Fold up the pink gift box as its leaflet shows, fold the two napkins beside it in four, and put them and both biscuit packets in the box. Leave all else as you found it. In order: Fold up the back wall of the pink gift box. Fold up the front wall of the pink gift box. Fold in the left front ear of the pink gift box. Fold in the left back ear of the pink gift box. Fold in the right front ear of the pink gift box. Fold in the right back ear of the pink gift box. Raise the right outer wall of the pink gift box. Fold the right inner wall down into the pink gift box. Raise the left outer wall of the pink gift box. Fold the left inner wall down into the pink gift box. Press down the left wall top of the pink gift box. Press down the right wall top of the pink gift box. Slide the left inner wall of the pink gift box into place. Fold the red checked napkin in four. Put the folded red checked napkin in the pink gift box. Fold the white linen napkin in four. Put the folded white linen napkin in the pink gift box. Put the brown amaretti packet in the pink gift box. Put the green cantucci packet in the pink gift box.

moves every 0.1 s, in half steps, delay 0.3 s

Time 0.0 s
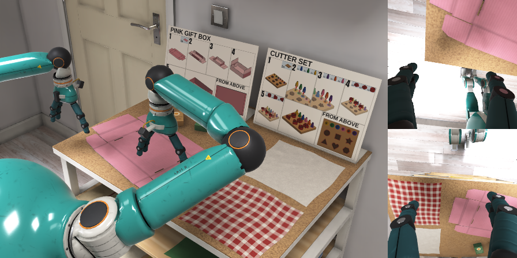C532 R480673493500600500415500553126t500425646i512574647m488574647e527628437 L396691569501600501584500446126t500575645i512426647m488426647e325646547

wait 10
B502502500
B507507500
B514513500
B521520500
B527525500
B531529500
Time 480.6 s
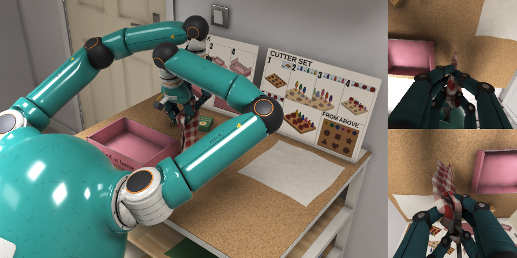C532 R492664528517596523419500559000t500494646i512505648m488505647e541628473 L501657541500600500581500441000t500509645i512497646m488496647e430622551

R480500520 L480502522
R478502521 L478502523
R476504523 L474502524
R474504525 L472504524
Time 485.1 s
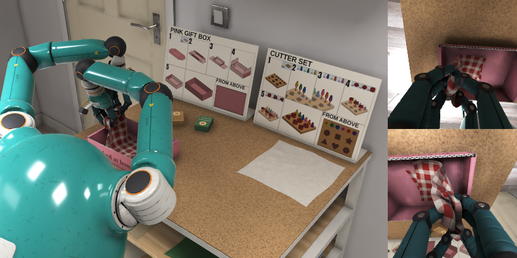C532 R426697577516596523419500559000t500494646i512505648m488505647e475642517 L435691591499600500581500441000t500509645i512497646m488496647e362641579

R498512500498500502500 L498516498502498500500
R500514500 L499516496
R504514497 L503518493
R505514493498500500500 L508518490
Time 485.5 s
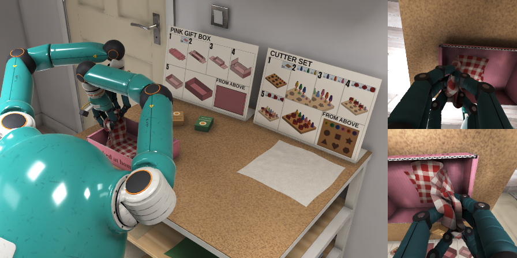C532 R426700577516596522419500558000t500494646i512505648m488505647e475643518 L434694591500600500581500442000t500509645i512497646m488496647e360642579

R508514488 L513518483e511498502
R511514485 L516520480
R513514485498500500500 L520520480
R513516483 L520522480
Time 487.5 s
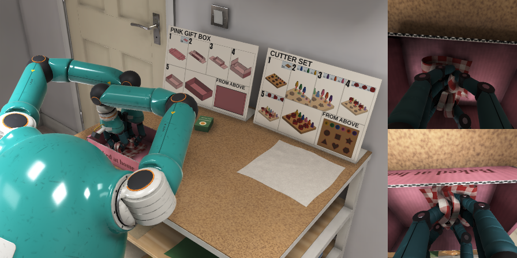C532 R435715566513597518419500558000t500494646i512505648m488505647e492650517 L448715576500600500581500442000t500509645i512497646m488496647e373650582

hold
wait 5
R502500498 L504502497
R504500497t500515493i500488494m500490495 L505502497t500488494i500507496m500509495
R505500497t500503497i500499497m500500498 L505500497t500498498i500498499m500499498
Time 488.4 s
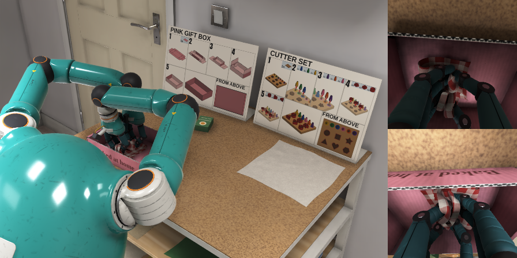C532 R436716565513598518419500558000t500494646i512505648m488505647e493651517 L449716575500600500581500442000t500509645i512497646m488496647e374650583

R507498496t500499499i500501499m500502500 L505500497t500502500i500494500m500495500
R507498495t500489499i500511499m500511500 L505500495t500510501i500487501m500488501
R507500495t500494500i500505500m500506501 L507500495t500507501i500491501m500492501
R509500494t500488500i500511500m500511500 L509500494t500509500i500491500m500490500
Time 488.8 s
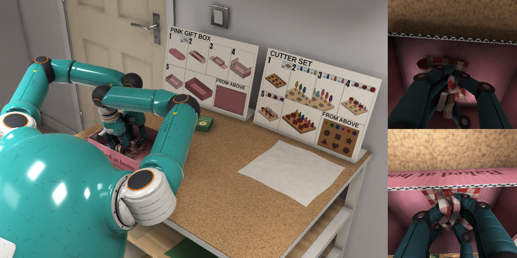C532 R437716564513598518419500558000t500493646i512506647m488506646e494651517 L450716575500600500581500442000t500508645i512495646m488494646e375651583

R511500492t500494500i500507500m500506500 L509500494t500504500i500495500m500495500e513494502
R513498491i500505500 L511498492e513494502
R513498491 L511498492e513498502
R512500489 L511500492e513500502
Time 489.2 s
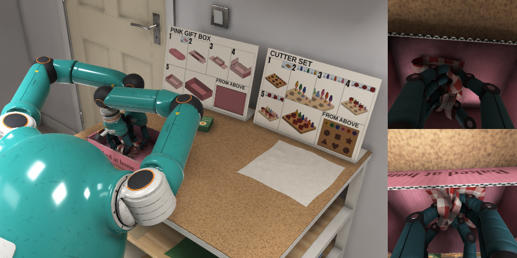C532 R439715563513598518419500558015t500483645i512515647m488515647e496650516 L452716574500600500581500442017t500518645i512484646m488484647e377651583

R512500489 L513498491e515500501
R515500491 L513498491e515500501
R515500491 L513500491e515500501
R513500491 L511500492e514498499
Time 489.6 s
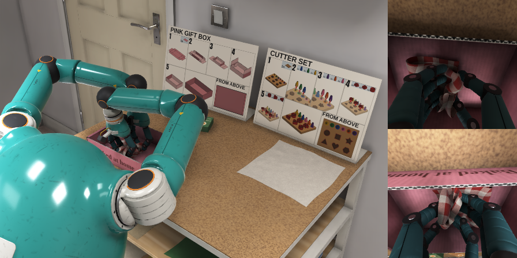C532 R441715561513598518418500558020t500481645i512518647m488518647e499650515 L454716572500600500581500442020t500519645i512482646m488482647e379650583

R512500489 L511500492
R513500491 L511500494
R511498492 L511498494
R511494494 L509494492
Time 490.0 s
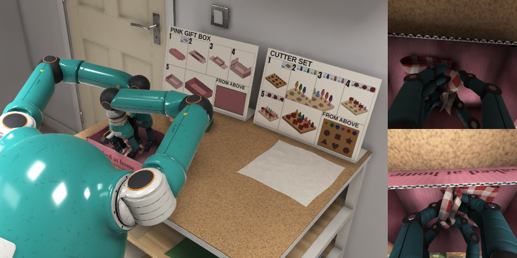C532 R444715559513598518419500558020t500481645i512518647m488518647e502650514 L457715570500600500581500442020t500519646i512482646m488482647e382650583

R509492492 L509492492
hold
hold
hold
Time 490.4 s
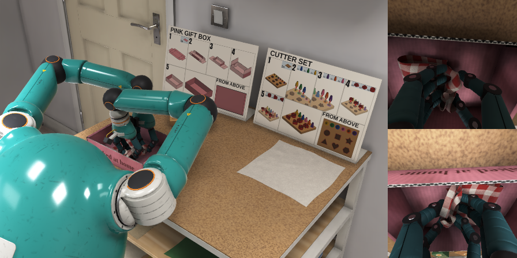C532 R447714557513598518419500558020t500481645i512518647m488518647e505649513 L459715568500600500581500442020t500519646i512482646m488482647e385650582

hold
R502488500m500501500 L500486500t500501500
R502474500t500499500i500501500m500502500 L502472500t500502500i500498500m500498500
R504462499 L504462499
R505456497t500498500i500502500m500502500 L506458499t500502500i500498500m500498500
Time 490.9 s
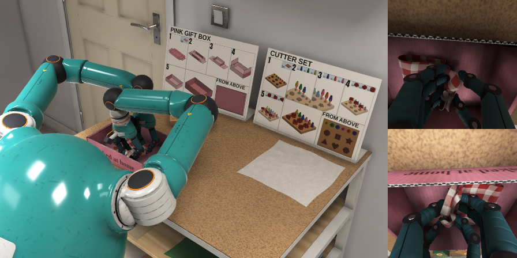C532 R447714557513598518419500558020t500481645i512518647m488518647e506649513 L459714568500600500581500442020t500519646i512482646m488482647e385650582

R507450495t500498500i500502500 L512450500
R513448491t500497500i500503500m500502500 L516446501t500502500i500498500m500498500
R520448486i500502500 L524446507
R527452482t500498500i500502500m500502500e524470479 L531448510t500502500i500498500m500498500
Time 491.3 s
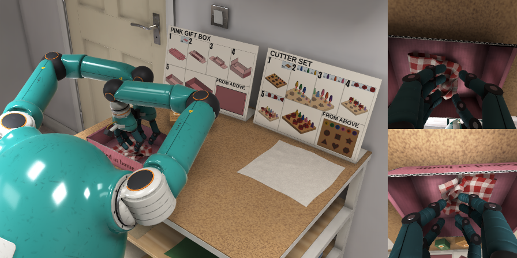C532 R448705556513598518418500558023t500479645i512519647m488520647e507645512 L460705568500600500581500442024t500521646i512480646m488480647e386646582

R531458480e528472476 L535454513
R531466480t500499500i500501500e528478476 L534464516i500498500m500498500e533480489
R527474482i500501500m500501500 L529472515t500501500i500499500m500499500
R522480485 L525480511
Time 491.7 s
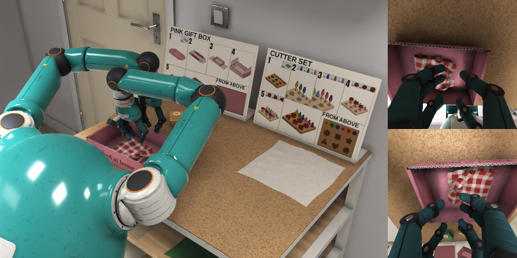C532 R453694553513598518419500558028t500477645i512522647m488522647e511639508 L466694570500600500581500442028t500523646i512478646m488478647e390642580

R513490491 L514490507
L505496503
hold
hold
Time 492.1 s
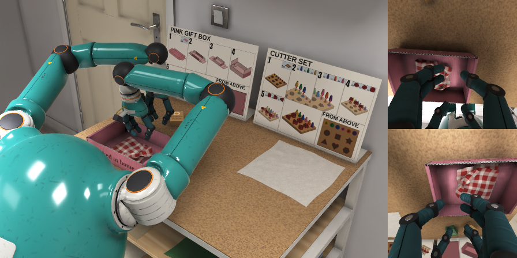C532 R458689550513598518418500558030t500476645i512523647m488523647e516635504 L472688572500600500581500442030t500524646i512477646m488477647e397639578

R491504504496500503500t500498500i500502500m500502500 L490506500498500502500t500502500i500498500m500498500
R480508510495500505500t500496500i500504500m500504500 L480510500497500505500t500504500i500496500m500496500
R472514514491500508500t500496500i500504500m500504500 L472516502495500505500t500504500i500496500m500496500
R468518515490500510500t500497500i500503500m500503500 L468520502493500505500t500503500i500496500m500497500
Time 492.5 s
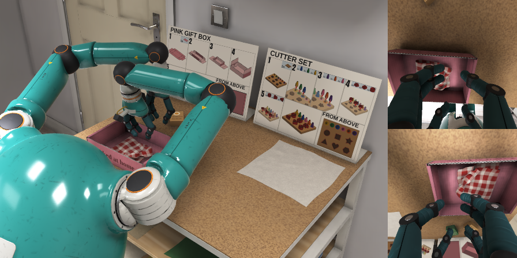C532 R458689550513598518418500558030t500476645i512523647m488523647e517635503 L472688572500600500581500442030t500524646i512477646m488477647e397639578

R467524517488500511500t500495500i500505500m500505500 L464526503491500508500t500505500i500494500m500495500
R465528517486500513500t500496500i500504500 L464532501490500510500t500504500i500496500
R466534515486500513500t500492500i500508500m500508500 L465538499490500510500t500507500i500493500m500492500
R472538512486502513500t500497500i500503500m500503500 L469540500492500510500t500503500i500497500m500496500
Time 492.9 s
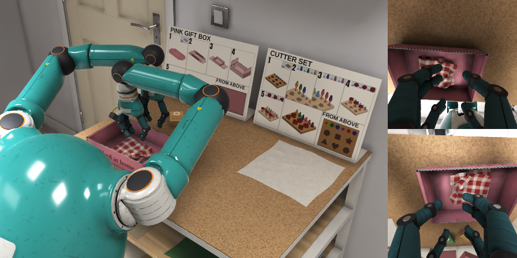C532 R452692552506599511419499558038t500472645i512527647m488527647e513638507 L465692573496600496581501442039t500528646i512473647m488473647e393640579

R477542507490500510500t500495500i500505500m500505500 L473542499493500507500t500505500i500495500m500495500
R483542505 L479542496
R488538502 L483540497
R490536500e493512505 L487536498
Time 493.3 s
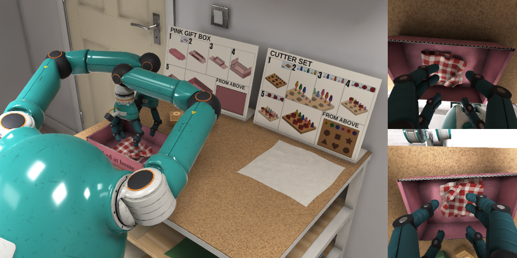C532 R445700555497600500419498559050t500466645i512533647m488533647e508645511 L458700572489599489581503442051t500534646i512467647m488467647e390645581

R494532499 L491530498e490506502
R496526501 L493526497
R498514500 L498514498
hold
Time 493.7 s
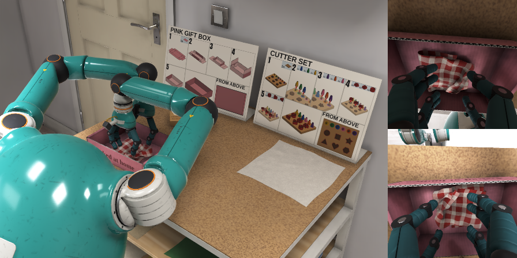C532 R442708555496600499419498558056t500463645i512536647m488536647e506650513 L454708572488599488581502442056t500537646i512464647m488464647e386649582

hold
hold
R500504498 L500504500
R498512498 L498512498
R497520496 L493520497
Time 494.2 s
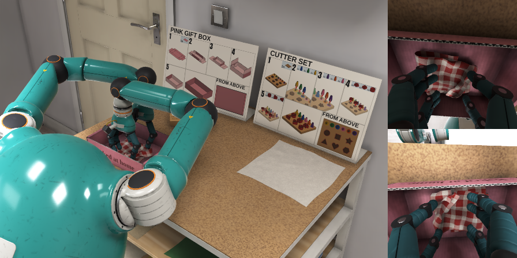C532 R442711555496600499419497558056t500463645i512536647m488536647e506652513 L454711572488599488581503442056t500537646i512464647m488464647e386649582

R497520496 L493520495
R497518496 L495520497
R498518498 L498518498
R500518500 L498516500
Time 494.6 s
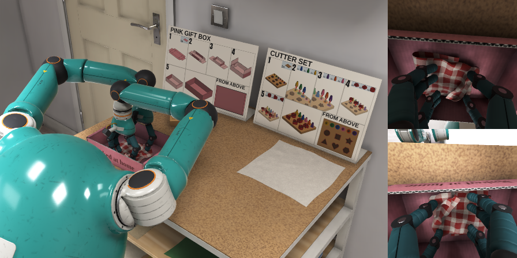C532 R441714555496600499419497558056t500463645i512536647m488536647e506653514 L453714571488599488581503442056t500537646i512464647m488464647e385651582

R500514500 L500514500
R500510500 L500512500
R500508500 L500508500498500500500
R502504500 L500504500
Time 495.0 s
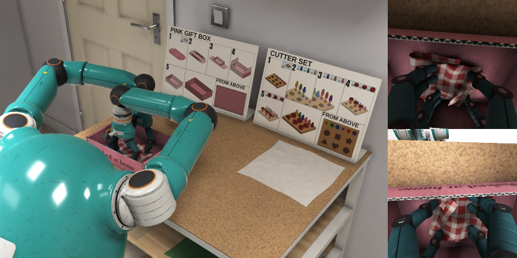C532 R441717555496600499419497558056t500463645i512536647m488536647e506656514 L453717571488599488581503442056t500537646i512464646m488464647e385652583

L500504502
hold
R500502500 L500504500i500500501
hold
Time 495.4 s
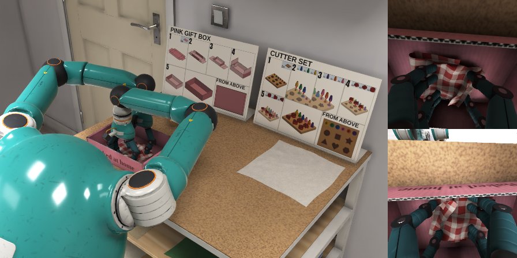C532 R441717554496600499419497558056t500463645i512536647m488536647e506656514 L453717571488599488581503442056t500537646i512464646m488464647e385652583

hold
R496502503 L496502503i500500501
R493502505t500500501 L493500505
R489502508m500501500 L491500506i500500501
R489502508 L489500508
R489502508 L489502508i500498501
R489502508t500502500 L491502506
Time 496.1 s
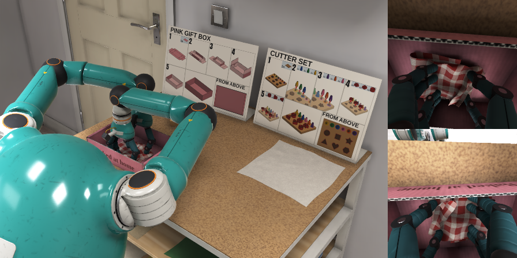C532 R440717555496600499419497558056t500462646i512536647m488535647e505656514 L452717571488599488581503442056t500537646i512465647m488464647e384652583

R491502506 L491502506
R491502506m500502500 L489502508i500497500
R489502508 L489502508
R489502508t500502499 L491502506i500496500
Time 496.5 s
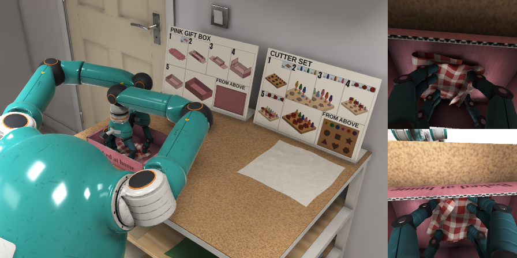C532 R438717556496600499419498558057t500462646i512536647m488535647e502656515 L450717573488599488581503442055t500537646i512466647m488464647e382652583

R491502508 L491502506
R491502506t500502499 L491502506
hold
L498502502
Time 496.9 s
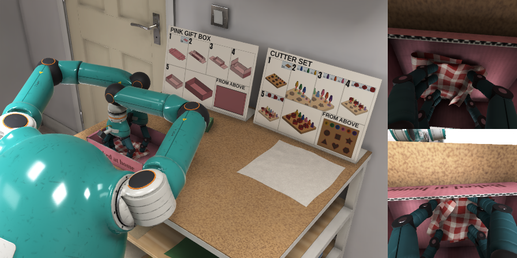C532 R436717558496600499419498558056t500463646i512536647m488536646e500656516 L448717574488599488581503442056t500537646i512465647m488464647e380652583

R500502502
Rt500499500
hold
hold
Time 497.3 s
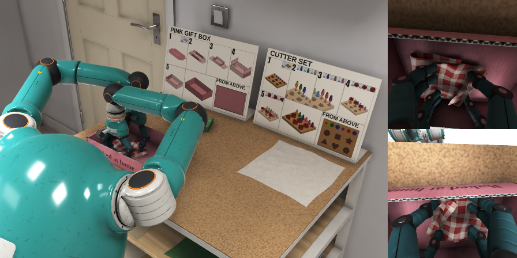C532 R435717558496600499419497558054t500464645i512536647m488536646e499656516 L447717575488599488581503442056t500537646i512464647m488464647e379652583

hold
R500496500t500499501 L498494500
R500490500 L498484500i500498500
R500484500 L500478502i500499500
R500482500m500499500 L502476500t500499500m500501500
R500480500m500499500 L504478499502500498500t500496499i500503499m500503499
R500480500t500498500i500503500m500502500 L505482497t500496500i500504500m500503500
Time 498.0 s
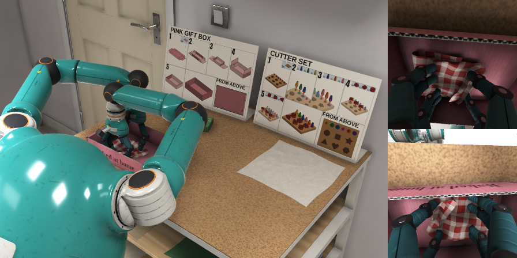C532 R435716559496600499419497558056t500463646i512536647m488537647e499656516 L447715575488599488581503442057t500537646i512462647m488464647e379652583

R504482499502500500500m500502500 L513488491504500497500t500497500i500503500
R510484498506500499500t500496500i500504500m500503500 L522490485505500497500t500493499i500506499m500506499
R516486497506500499500 L527492482505500497500t500499500i500501500m500501500
R518490496506500499500t500497500i500503500m500503500 L527496482504500497500t500495499i500504499m500504499
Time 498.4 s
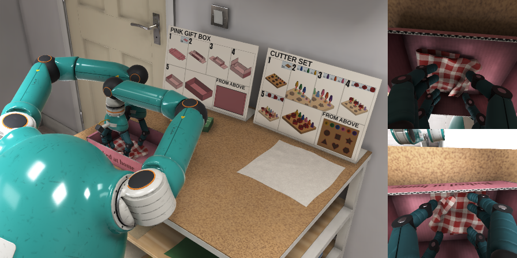C532 R435712559496600499419497558058t500462646i512537647m488537647e499654516 L448710575489599489581502442051t500534645i512465647m488467647e379650583

R516494497 L525498485504500497500t500501501i500502501m500500501
R514496499504500499500 L520498488t500497500i500502500m500502500
R508498498 L511500492t500502501m500500501
L504500497t500501500i500501500
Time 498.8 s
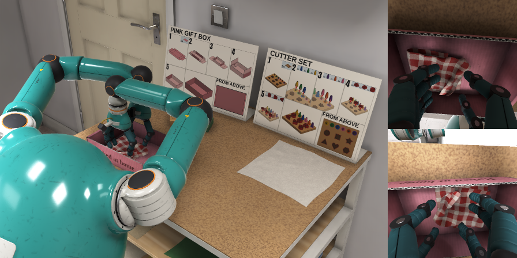C532 R438709558497600504419495558064t500459646i512540647m488540647e502652515 L453709571491599492581502442044t500530645i512468646m488470646e383649582

R500500500
L500500500
R500502500 L500502500
R500510500e498496500 L500506500
R500520500 L500512500
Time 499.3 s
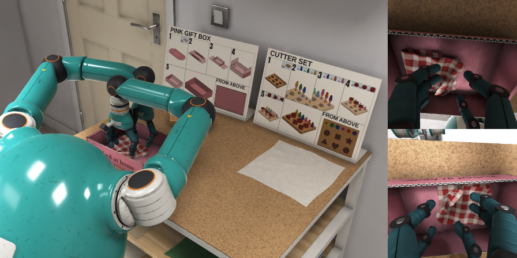C532 R440709558497600505419495558066t500458646i512541647m488541647e504651514 L455709570492599493581502442044t500531645i512470646m488470647e385649582

R500522500 L500516500
R500524500 L500516500
R500522500 L500514500
R500516500 L500514500
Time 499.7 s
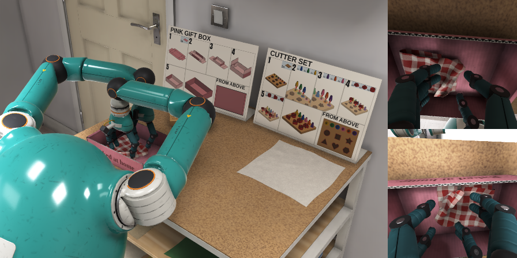C532 R440711558497600505419495558066t500458646i512541647m488541647e504651514 L455711570492599493581502442044t500531645i512470646m488470647e385649582

R500510500 L500512500
R500508500 L500512500e500498500
R502504498t500505500i500497500m500496500 L500510500
R504502497t500503500m500497500 L498508500
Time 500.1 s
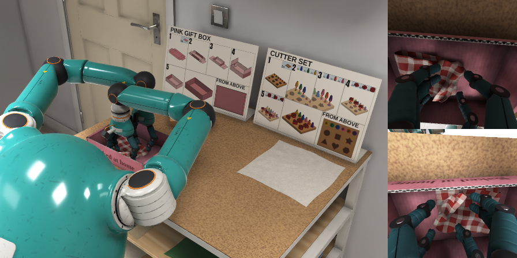C532 R440715558497600505419495558066t500458646i512541647m488541647e504654514 L455714570492599493581502442044t500531645i512470646m488470647e386651582

R505500497 L500508500
R505500497t500508498i500493499m500494499 L500508500
R505500497t500504500i500495500m500495500
R504500497t500505500i500496500 L500504498
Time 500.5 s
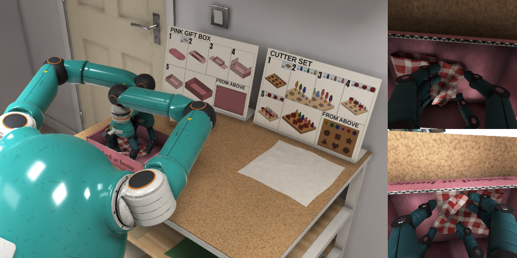C532 R440716558497600505419495558061t500461646i512539647m488538647e505655514 L455716570492599493581502442044t500531645i512470646m488470647e386651583

R504500497i500497500m500498500
R505500495t500503500m500498500 L500500500
R505500495t500508498i500494499m500494499
R504500497t500505500i500495500m500495500
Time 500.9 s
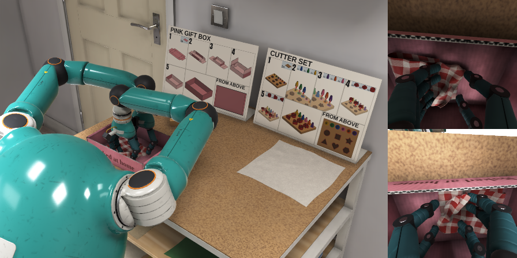C532 R441716557497600505419495558050t500466645i512534647m488534646e506655514 L455717570492599493581502442044t500531645i512470646m488470647e386652583

R504500497i500496500m500496500
R505502497t500503501i500496501m500496501
R505502497i500496500m500496500
R505500497t500505500i500495500m500496500
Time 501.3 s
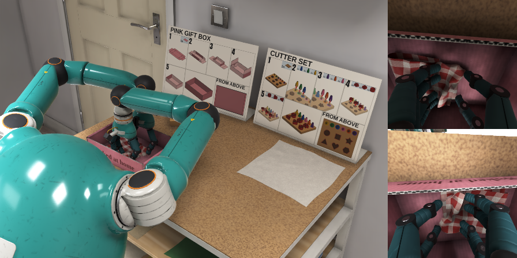C532 R442716556497600505419495558039t500473645i512529646m488529646e507655513 L455717570492599493581502442044t500531645i512470646m488470647e386652583

R504500497i500495500m500495500
R504500497
Rt500504499i500497499
Rt500508498i500495499m500495499
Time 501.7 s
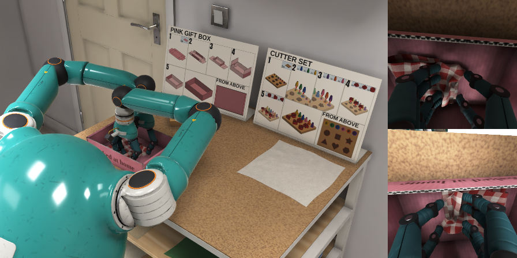C532 R443716555497600505419495558031t500476645i512524647m488525646e508655513 L455717570492599493581502442044t500531645i512470646m488470647e386652583

Rt500499500i500499500m500499500
Rt500497501
hold
hold
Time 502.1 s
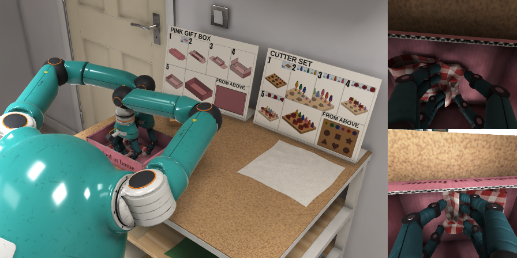C532 R444716555497600505419495558021t500482644i512520646m488521646e509655512 L455717570492599493581502442044t500531645i512470646m488470647e386652583

Ri500501500 L500502500
R500504500 L500504500
R500510500 L500506500
R500510500 L500508500
R500506500
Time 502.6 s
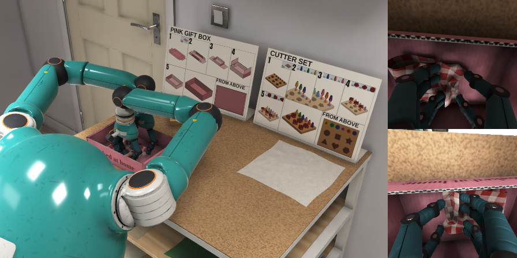C532 R444716555497600505419495558026t500478645i512521646m488521646e509655512 L455717570492599493581502442044t500531645i512470646m488470647e386652583

L500504500
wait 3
R500504500 Li500499501
Ri500500501
hold
L498506500
Li500500501
hold
Rt500504500i500495500m500496500 Lt500496500i500503501m500505499
R500504500t500505500m500495500 L498504500t500495500i500504500m500506499
R498504502i500494500 L496504503i500504500
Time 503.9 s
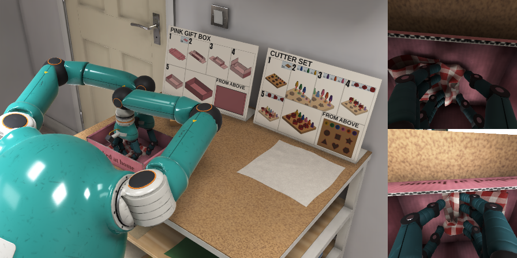C532 R444717555497600505419495558026t500478645i512521647m488521646e509655512 L455717570492599494581503442044t500531645i512470646m488470647e386652583

R496504503t500505500i500494500m500495500 L495504503t500495500i500505500m500505500
R496504503t500505500i500495500m500495500 L495504503t500495500m500504500
R496504503t500505500i500494500m500495500 L495504503t500495500i500504500m500504500
R496504503t500505500i500494500m500495500 L496504503500500500500t500495500i500504500m500504500
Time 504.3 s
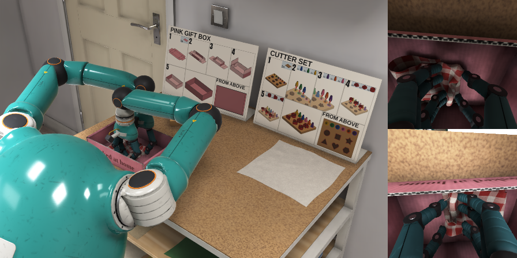C532 R443717555497600505419495558018t500482645i512516647m488517647e509655513 L455717570492599494581503442035t500526645i512473646m488475646e385652583

R496504503t500506500i500494500m500495500 L495504505t500495500m500504500
R496504503t500506500i500494500m500495500 L495504505t500495500i500503501m500504500
R495506505t500507499i500493499m500494499 L495504503t500495500i500503501m500504500
Rt500503499i500493499m500494500 L495504503t500495500i500503501m500504500
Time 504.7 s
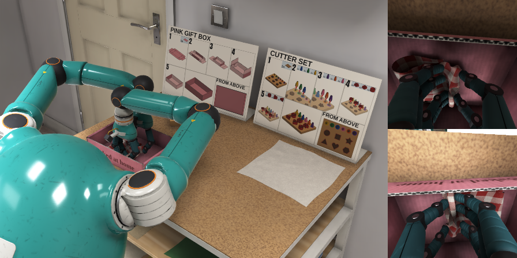C532 R442717556497600505419495558009t500486646i512511647m488512647e508655513 L454717571492599494581503442025t500520645i512477646m488480646e384652583

R498504502i500498499m500494499 L495504505t500495500i500503501m500504500
R498504500i500498499m500494500 L495506505t500495500i500503501m500504500
Rm500493499 L495506503t500495500i500503501m500504500
Rt500506498i500496499m500498499 L495504503t500495500i500503501m500504500
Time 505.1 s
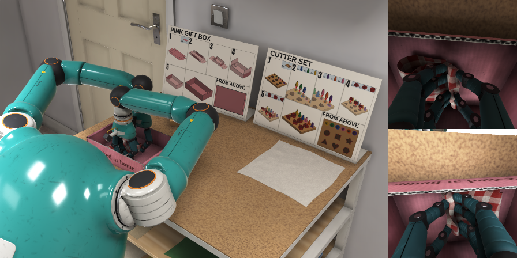C532 R442717557497600505419495558004t500487647i512508648m488508647e507655513 L453717571492599494581503442014t500514645i512482646m488485646e383652583

Rt500512495i500492497m500494497 L495504505t500495500i500503501m500504500
Rt500517492i500487494m500490494 Lt500495500i500504501m500504500
Rt500518491i500486494m500489494 L496506503t500494500i500504501m500505500
R500506500 Lt500494499i500504500m500505500
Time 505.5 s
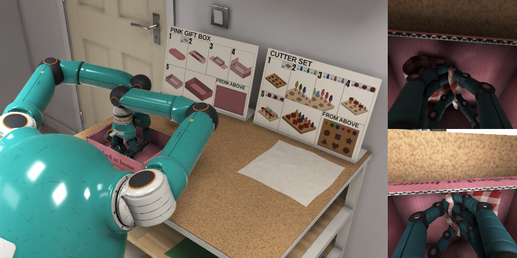C532 R442717557497600505419495558002t500487647i512508647m488504647e506655513 L452717572492599494581503442005t500509646i512487646m488489646e382652583

L498504502t500499499i500501500m500506500
Li500499500m500507500
Lm500508499
Lt500493497i500503499m500504497
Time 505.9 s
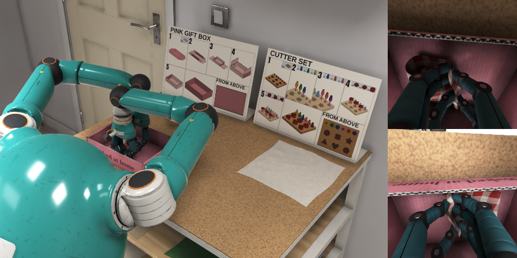C532 R441717557497600505419495558000t500489646i512506646m488503646e506656514 L451717572492599494581503442000t500507647i512489647m488491648e381652583

Lt500487494i500507497m500508495
Lt500482492i500511496m500512494
Lt500482491i500512495m500513493
hold
